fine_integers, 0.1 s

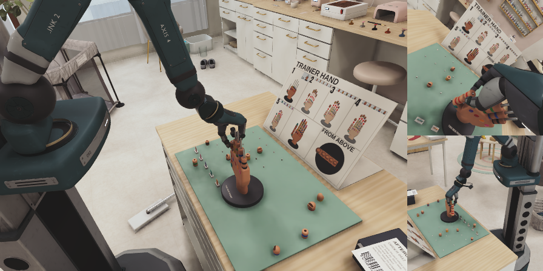R 496 161 164, 0 0 -100, 95 31 0, 7, tips 16 30 124, 16 60 125, 6 45 63. Base. Camera 465 -512 685, -7 81 -58, 99 0 -12
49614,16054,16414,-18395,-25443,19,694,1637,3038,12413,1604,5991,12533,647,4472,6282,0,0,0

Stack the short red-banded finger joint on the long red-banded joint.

49619,16066,15703,-18408,-25448,19,0,1771,4031,12192,1727,5081,12236,642,4421,6353,18,0,-1
